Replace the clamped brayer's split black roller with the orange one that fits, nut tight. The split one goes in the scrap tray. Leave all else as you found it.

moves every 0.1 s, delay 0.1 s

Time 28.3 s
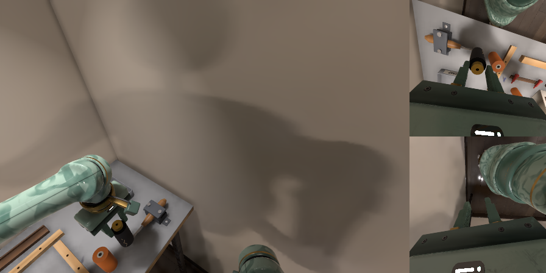C542 R526667277500600500474500404032e574620223 L442637310500600500450499413037e386587264

L500500500500504500500
L500500500500525500500e502505497
L500499500500547500500
L500500500500557500500
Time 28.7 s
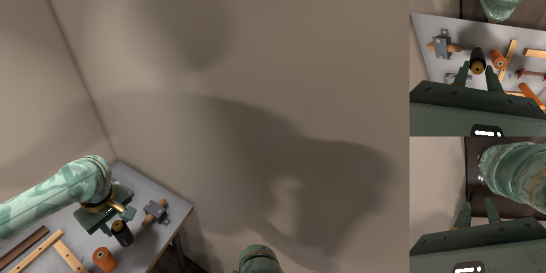C542 R526667277500600500474500404032e574620223 L442637310500600500430500429037e386588263

L500500500500558500500e502505498
L500500500500559500500
L501500499500559500500e503505498
L500499500500559501500
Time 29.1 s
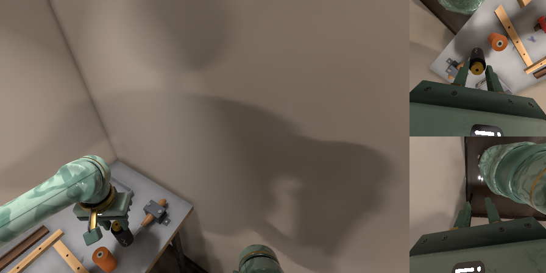C542 R526667277500600500474500404032e573620223 L441637310500600500400500508037e387589262

L500499500500559501500e504505498
L500500500499559500500
L500500499499559500500
L500500499500559500500e503506497
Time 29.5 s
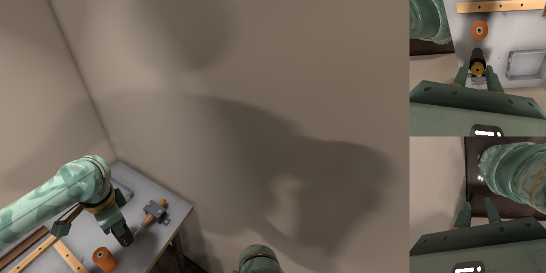C542 R526667277500600500474500404032e574620223 L441637310500600500444500583037e388591261

L500500500500558500500
L500500500500559501500
L500499500500559500500e504505498
L501499500500559500500
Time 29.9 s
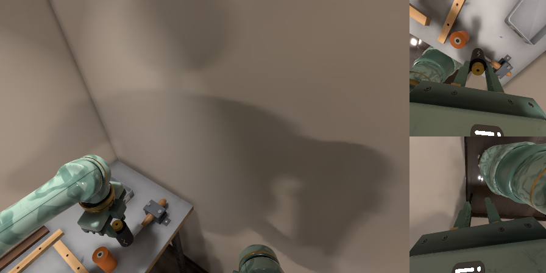C542 R526667277500600500474500404032e573620223 L442637310500600500529500596037e389593260

L500500500500558500500e505506497
L500500500500559500500
L500500499500559500500e505506497
L500500499500558500500
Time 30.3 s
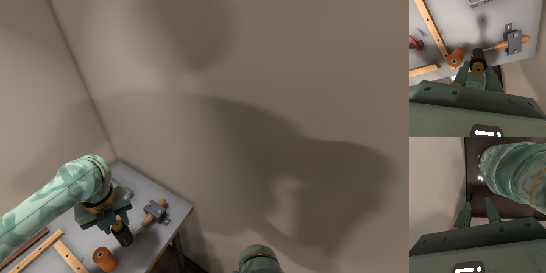C542 R526667277500600500474500404032e574620223 L442637310500600500592500538037e391596259

L500500500500559500500e505506497
L500499500500559500500
L501499499500559500500e506507497
L500500500500559500500
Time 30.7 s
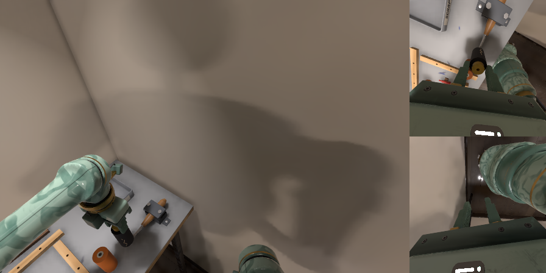C542 R526667277500600500474500404032e574620223 L442637310500600500588499453037e393598258

L500500500500554500464
L500500500500534500500e504504498
L500499500500512500500
L500500500500502500500
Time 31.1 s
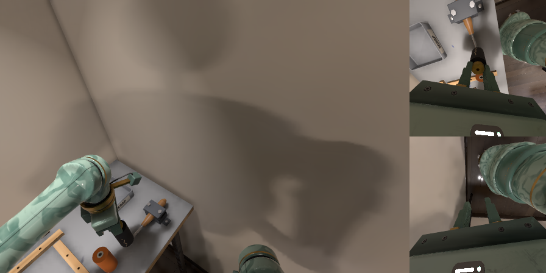C542 R526667277500600500474500404032e574620223 L442637310500600500543499410025e395600257

L500500500500496500500
L500500500500475500500
L500500500501453500500e495495502
L500500500501443500500
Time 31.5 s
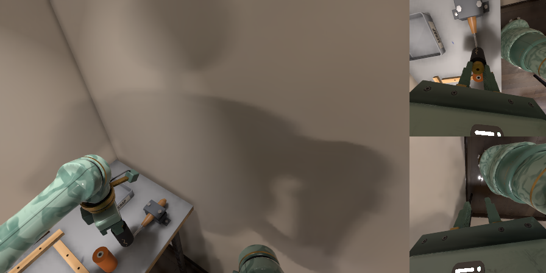C542 R526667277500600500474500404032e573620223 L442637310500600500564499423024e395600257

L500499500500442500500e496495503
L500499500500441500500
L500499500501441500500
L500499500500441500500e496495502
